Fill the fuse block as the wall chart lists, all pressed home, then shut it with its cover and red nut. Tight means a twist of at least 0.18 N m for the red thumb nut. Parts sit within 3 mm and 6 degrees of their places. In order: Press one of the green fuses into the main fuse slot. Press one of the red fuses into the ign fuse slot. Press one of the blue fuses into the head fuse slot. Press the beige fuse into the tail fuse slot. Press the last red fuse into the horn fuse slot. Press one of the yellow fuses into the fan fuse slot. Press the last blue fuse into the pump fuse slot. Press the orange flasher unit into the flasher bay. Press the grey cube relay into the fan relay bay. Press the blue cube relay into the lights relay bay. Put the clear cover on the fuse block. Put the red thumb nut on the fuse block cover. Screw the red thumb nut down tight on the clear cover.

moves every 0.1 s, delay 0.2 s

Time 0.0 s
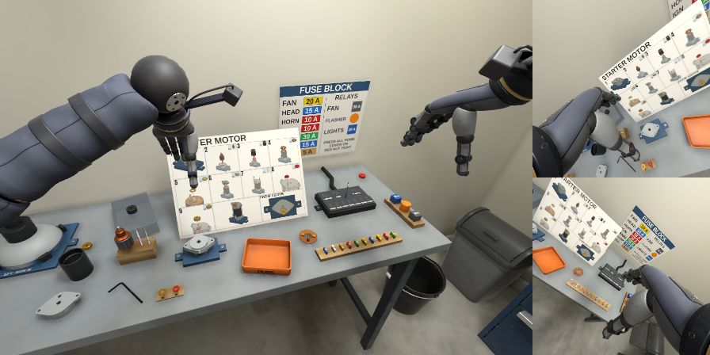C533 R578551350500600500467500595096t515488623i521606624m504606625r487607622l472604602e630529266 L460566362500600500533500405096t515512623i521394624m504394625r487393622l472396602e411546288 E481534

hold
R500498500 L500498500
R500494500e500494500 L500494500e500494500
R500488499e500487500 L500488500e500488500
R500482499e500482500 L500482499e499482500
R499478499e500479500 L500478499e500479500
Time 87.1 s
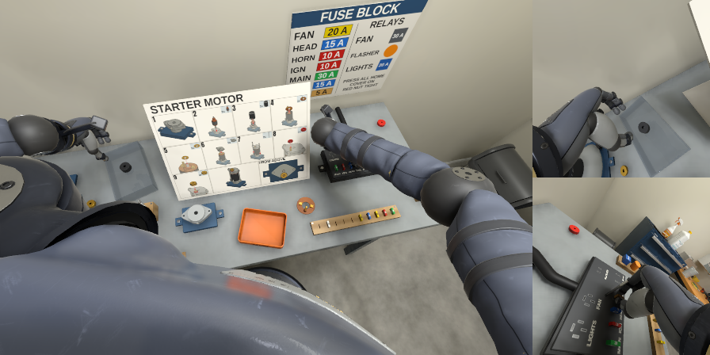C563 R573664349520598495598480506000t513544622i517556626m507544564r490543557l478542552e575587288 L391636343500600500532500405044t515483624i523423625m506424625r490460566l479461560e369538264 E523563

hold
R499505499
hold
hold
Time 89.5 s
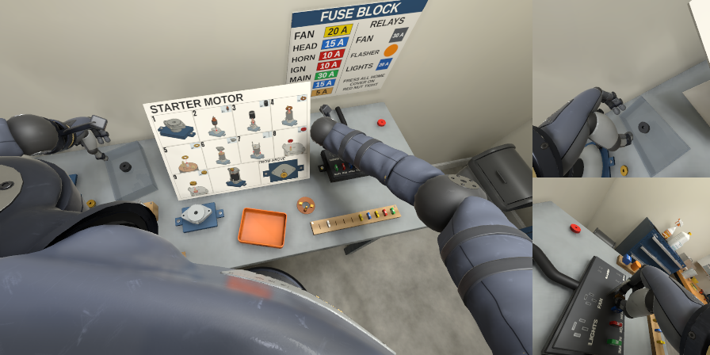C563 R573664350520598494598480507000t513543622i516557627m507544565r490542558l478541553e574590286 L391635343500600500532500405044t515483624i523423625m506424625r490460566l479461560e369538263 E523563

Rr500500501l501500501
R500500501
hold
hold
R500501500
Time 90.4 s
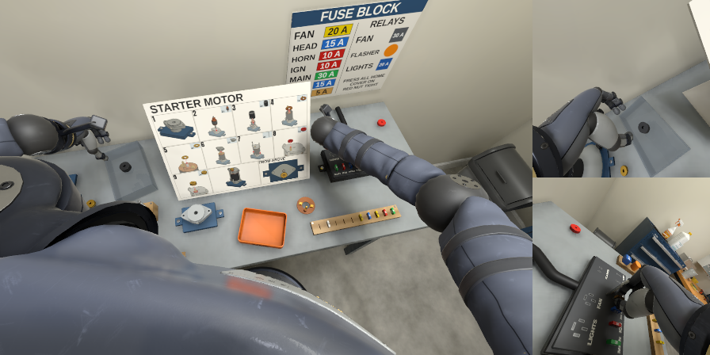C563 R573664349520598494598480507000t513540623i516556627m507544567r490542560l479541554e575590286 L391635343500600500532500405044t515483624i523423625m506424625r490460566l479461560e369538263 E523563

R500500500
hold
hold
hold
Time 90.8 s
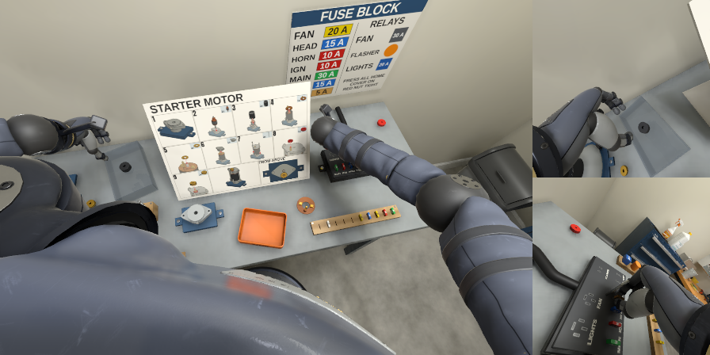C563 R573664349520598494598480507000t513540623i516556627m507544567r490542560l479541554e575590286 L391635343500600500532500405044t515483624i523423625m506424625r490460566l479461560e369538263 E523563

hold
Rt501501500i500497499
Rt500501500i500499500
Rt500499500i500501500
Rt500497500i500502500
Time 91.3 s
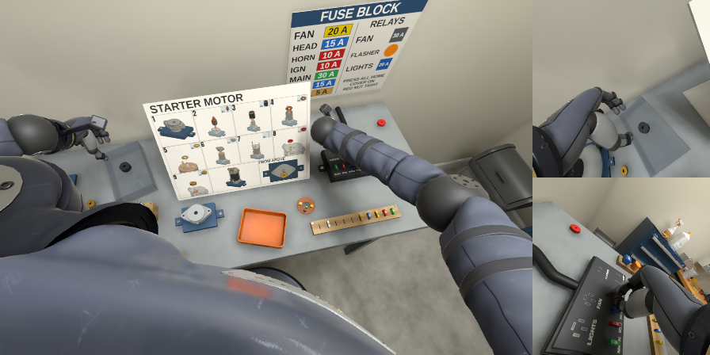C563 R573664349520598494598480507000t513540623i516556626m507544567r490542560l479541554e575590286 L391635343500600500532500405044t515483624i523423625m506424625r490460566l479461560e369538263 E523563

Rt501496500i500504499
Rt500496500
Rt500495501
Rt500494501
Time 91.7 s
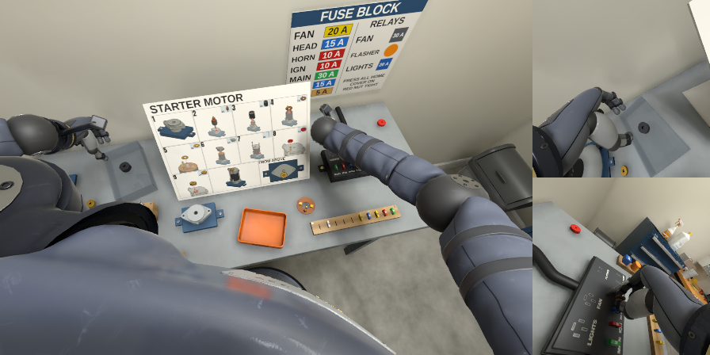C563 R573664349520598494598480507000t513539623i516558626m507544567r490542560l479541554e575590286 L391635343500600500532500405044t515483624i523423625m506424625r490460566l479461560e369538263 E523563

hold
R500501499501499501500t500493501
R501500499503499503500
R501498498504499504500t500493502
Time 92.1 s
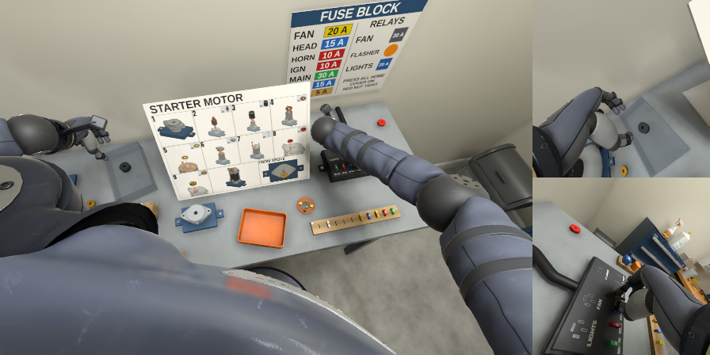C563 R573664349520598494598480507000t513538623i516561626m507544567r490542560l479541554e575590286 L391635343500600500532500405044t515483624i523423625m506424625r490460566l479461560e369538263 E523563

R501496498504499503500t500493502
R502496498503498503500
hold
R501499499
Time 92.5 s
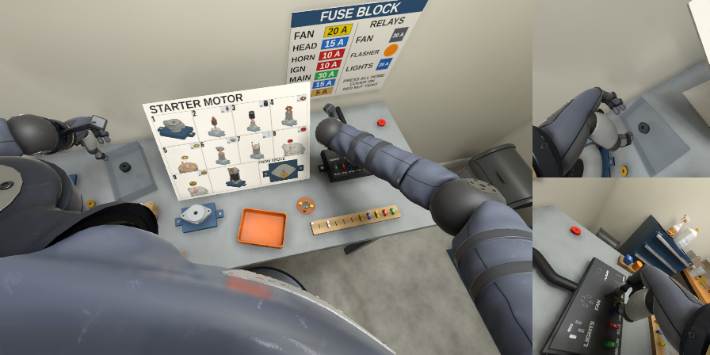C563 R573663349516599499598484507002t514535623i516561626m507544567r490542560l479541554e581590284 L391635343500600500532500405044t515483624i523423625m506424625r490460566l479461560e369538263 E523563

Rt499498500
Rt499499500
R500500500t499500500
hold
Rt500501500
R500499500500501500500t502503501i501494500m499499507r500499506l500498506
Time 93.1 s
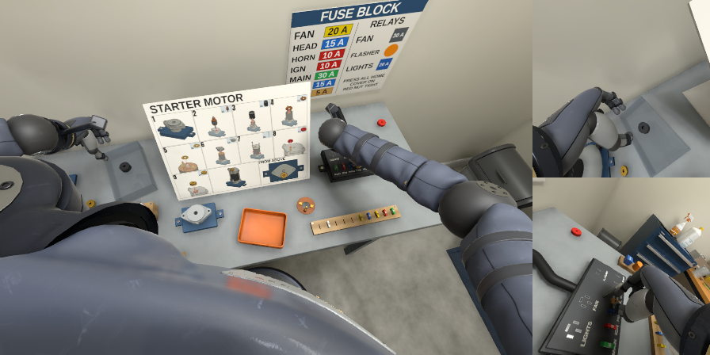C563 R574662349514599501599486508005t513532624i516561626m507544567r490542560l479541554e583589283 L391635343500600500532500405044t515483624i523423625m506424625r490460566l479461560e369538263 E523563

R501497500501504501500t502504501
R502496500501508501500t501505500i500493499
R501497500500512502500t500506499i500494499
R500499500500515503500t500506500
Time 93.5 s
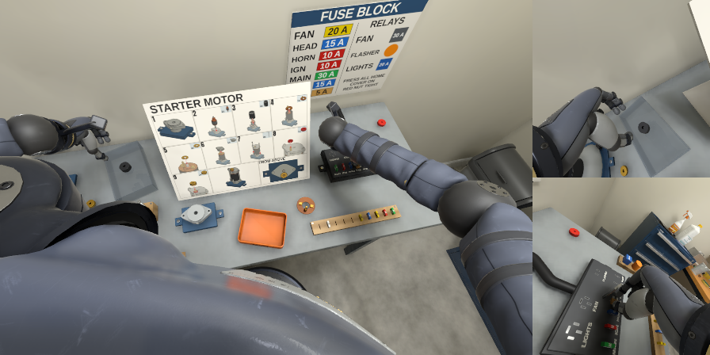C563 R574661349513599501599487504000t515535625i517556626m506543574r490541565l479539559e583589283 L391635343500600500532500405044t515483624i523423625m506424625r490460566l479461560e369538263 E523563

R500500499501517503500
R500500499501517502500t500502500
R500500499500517502500t501505498i501494498m500500499r500500499l500501499
R499501499500517503500m500500497r500500497l501500498
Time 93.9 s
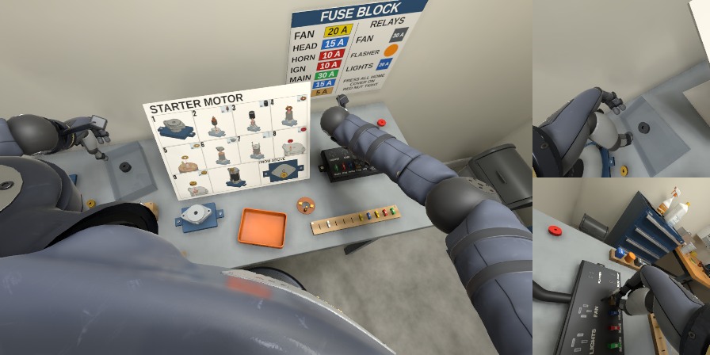C563 R574661348509600499598491481000t515540625i516553626m506543574r490541566l479539560e579590285 L391635343500600500532500405044t515483624i523423625m506424625r490460566l479461560e369538263 E523563

R499502499501517503500l501500497
R500502499501514502500m500500497r500500497l501500497
R500503500500508501500m500500497
R500503500r500501498l500501499
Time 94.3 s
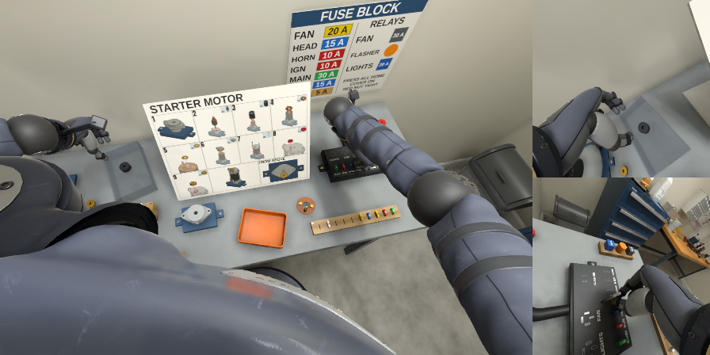C563 R574662348505600498590495457000t515540624i517552625m506543571r490541563l479539557e571589287 L391635343500600500532500405044t515483624i523423625m506424625r490460566l479461560e369538263 E523563

R501501500500501500500m500501498l500501499
hold
R500500500
Rt500504499
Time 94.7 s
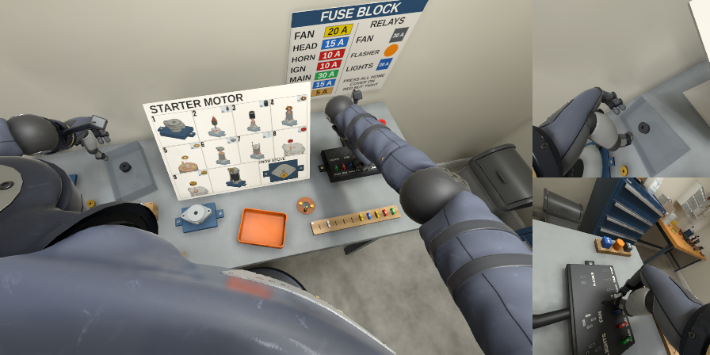C563 R574663348504600497588495452000t515540624i517552625m506544568r490541561l479540555e568588288 L391635343500600500532500405044t515483624i523423625m506424625r490460566l479461560e369538263 E523563

hold
R500501499
R500502499t501504498i501496499
R500502499
R500503499t501505498i501494498
Rt500506498i501493498m500500499r500500498l500501499
Rm501500498l500501498
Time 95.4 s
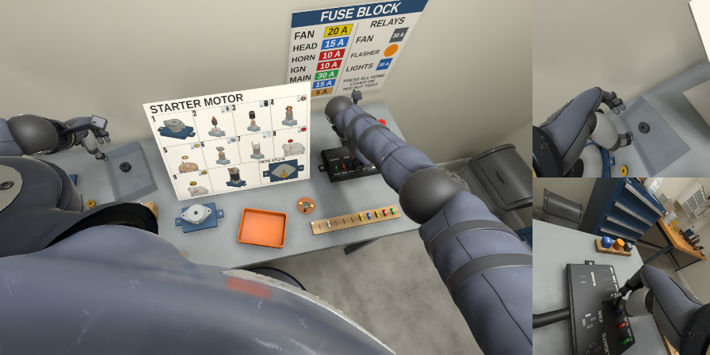C563 R574663348504600498588495452000t515540624i517552626m506544568r490541561l479540555e568588288 L391635343500600500532500405044t515483624i523423625m506424625r490460566l479461560e369538263 E523563

Rm501500497r500501498
Rm500500498r500501498l500500498
hold
Rt500505498i501494498m500500499
R501502500500496500500i501495498
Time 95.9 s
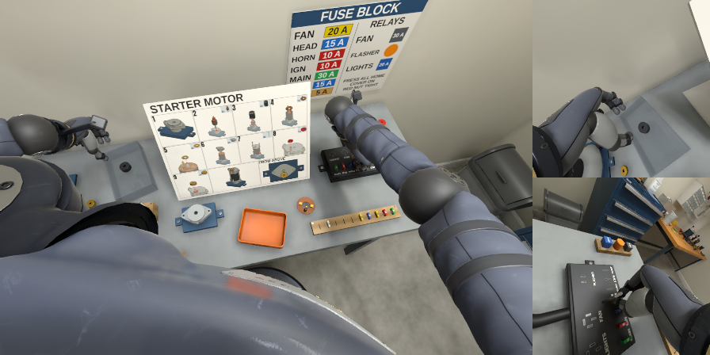C563 R574663348504600498588495452000t515541624i517551626m506544565r490542558l478541553e568588288 L391635343500600500532500405044t515483624i523423625m506424625r490460566l479461560e369538263 E523563

R503502500500490500500
R504502499500485500500t501501499i501498499m500500501l501500501
R505502499500483500500t501503499i501497499m500500502r500499501
R505502499500482500500m500500502r500499502l501500502
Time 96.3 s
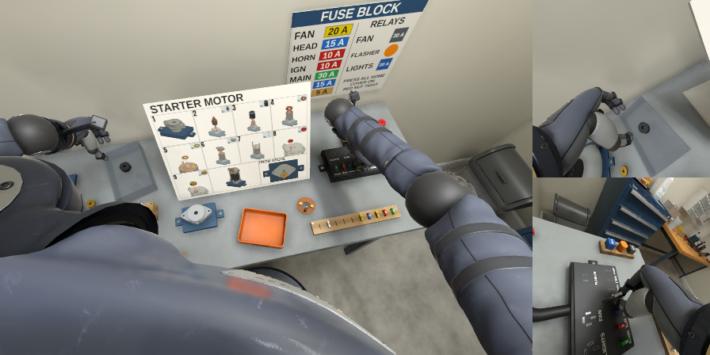C563 R574663348504600498592495461000t514541623i517551625m507544564r490542558l478541552e571589287 L391636343500600500532500405044t515483624i523423625m506424625r490460566l479461560e370538263 E523563

R504502500499482501500t500504498i500495498m500500501r500500501l500500501
R504502500499482500500t500504498m500500499r500501499l500500499
R504502500500483500500
R505501499500483500500t500502499i500497499
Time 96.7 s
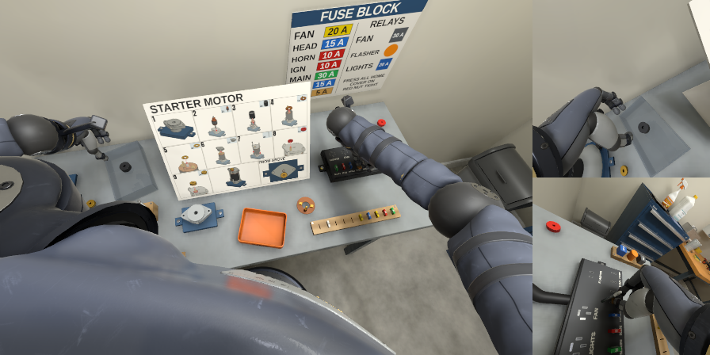C563 R576663348504600499599496487000t515540623i518551625m507544566r490542559l479541554e580591283 L391635343500600500532500405044t515483624i523423625m506424625r490460566l479461560e369538263 E523563

R505502500500482500500t500501499i500499499
R505502500500482500500m500500501r500499501l500500501
R505502500500483500500t501504499i501496499
R504502500500483500500i501495499r499500500
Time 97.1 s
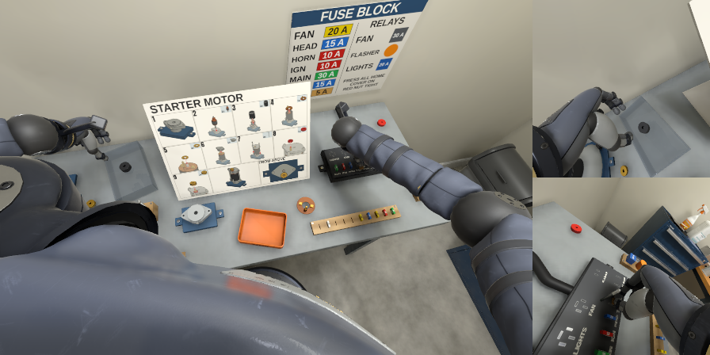C563 R577663349505600501599495513000t514540622i517551625m507544565r490542558l478541552e589591279 L391635343500600500532500405044t515483624i523423625m506424625r490460566l479461560e369538263 E523563

R504502500500482500500m500500499l500500499
R505502500499482500500r500501499
R505502499499482500500
R505502499500483500500
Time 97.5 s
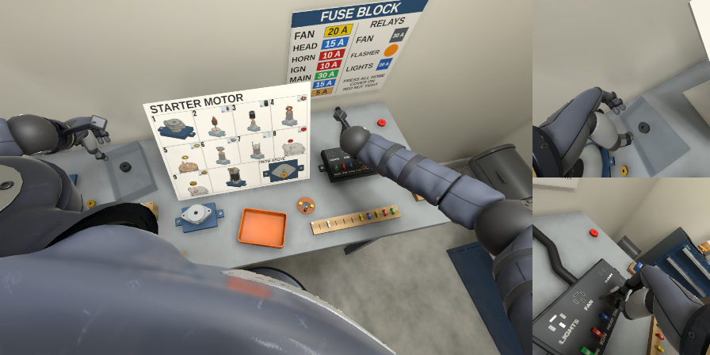C563 R579663349504600502594495535000t515541622i518551625m507544566r490542558l478541553e596590275 L391635343500600500532500405044t515483624i523423625m506424625r490460566l479461560e369538263 E523563

R504502500500483500500r500500499l501501500
R504502500500482501500i501496498
R505502500500482501500m500500499
R505502500500483500500
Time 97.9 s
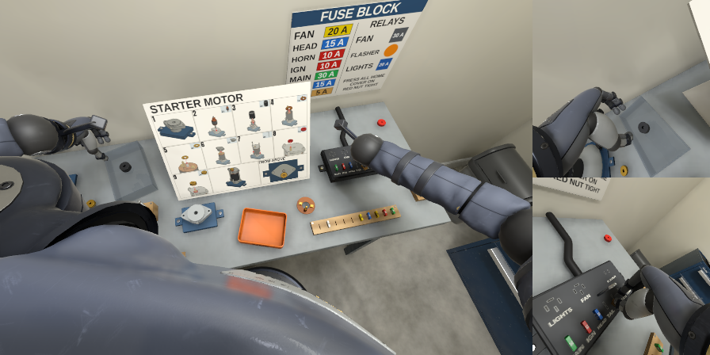C563 R580663349504600503582495558000t515540623i518551625m507544565r490542558l478541552e603588271 L391635343500600500532500405044t515483624i523423625m506424625r490460566l479461560e369538263 E523563

R505502500500483500500
R505502500500482500500i500496499
R504502499500482500500t500502499
R504502499500486500500
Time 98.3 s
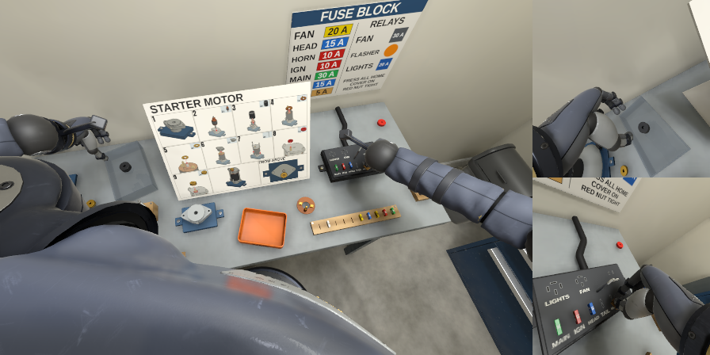C563 R582663349503600504561496579000t515541622i518551625m507544564r490542557l479542552e609586267 L391635343500600500532500405044t515483624i523423625m506424625r490460566l479461560e369538263 E523563

R503502499500493500500
R501502500
Rt500502499i501497499
hold
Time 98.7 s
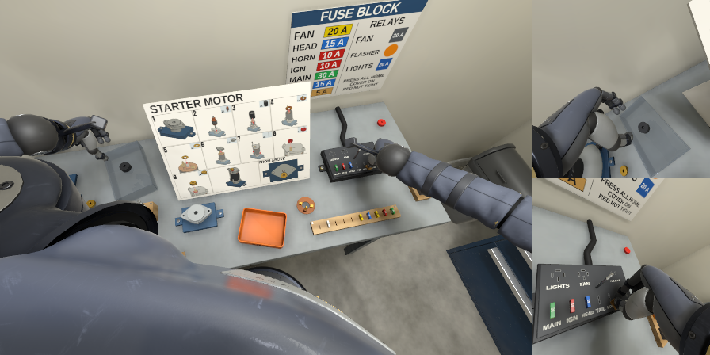C563 R583663349502600504548495588000t515541622i518551625m507544564r490542557l479542552e613584264 L391635343500600500532500405044t515483624i523423625m506424625r490460566l479461560e369538263 E523563

R501502500500497500500
R502502501500491500500
R504502501500487500500
R505501502500486500500
R504502502500485500500
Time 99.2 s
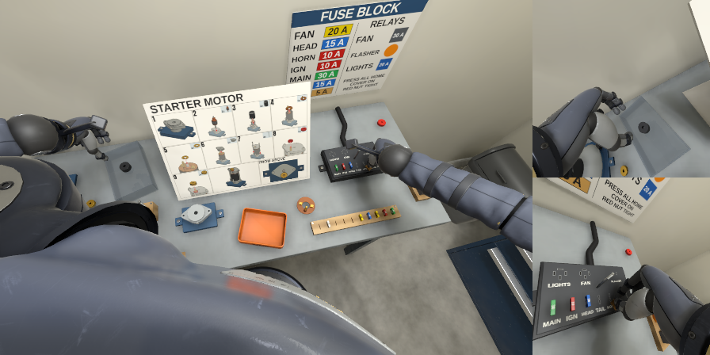C563 R583663349502600504542495591000t515540622i519551625m507544564r490542557l479542552e614583264 L391635343500600500532500405044t515483624i523423625m506424625r490460566l479461560e369538263 E523563

R504502502500485500500
R505502501500486500500
R505502501500486500500
R504502501500486500500
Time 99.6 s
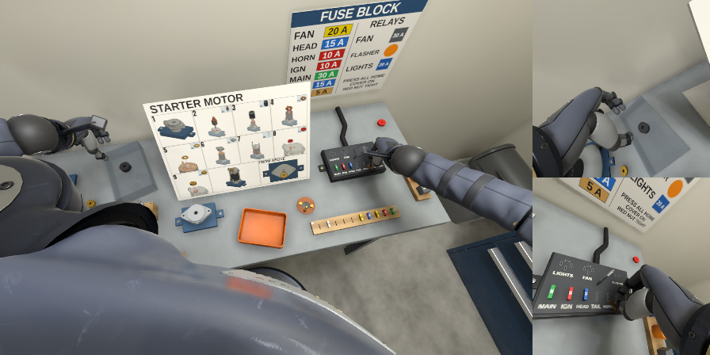C563 R585663350501600504521495598000t515541622i519551625m507544564r490542557l479542552e617580262 L391635343500600500532500405044t515483624i523423625m506424625r490460566l479461560e369538263 E523563

R505502501500486500500
R505502502500485500500
R504502502499485500500
R504502501499486501500
